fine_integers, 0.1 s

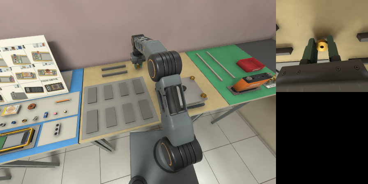R 622 118 24, 1 0 -100, 24 -97 0, 26. Base. Head -4 54. Camera 13 161 548, 58 -4 -81, -7 -100 0
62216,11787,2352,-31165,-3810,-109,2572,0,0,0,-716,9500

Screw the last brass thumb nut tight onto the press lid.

59000,10120,4544,-30235,-8368,30,1977,1,0,1,-724,9497
